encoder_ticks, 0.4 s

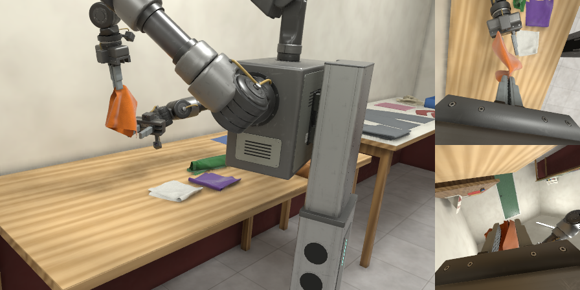R joints 71 28 -90 90 -10 38 66, 517 53 995, -21 98 -7, -98 -21 0, 31. L joints 131 15 -115 85 -70 47 57, 541 113 1157, -5 -18 -98, -96 27 0, 3. Torso joints 702. Base. Camera -280 1061 1346, 42 -86 -28, -89 -46 7
2860,2363,1027,3069,1934,2478,2794,31,3541,2219,742,3017,1253,2582,2692,3,702,0,0,2048

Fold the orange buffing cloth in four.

2859,2361,1027,3068,1934,2477,2794,20,3541,2219,742,3016,1253,2583,2691,1,702,0,0,2048
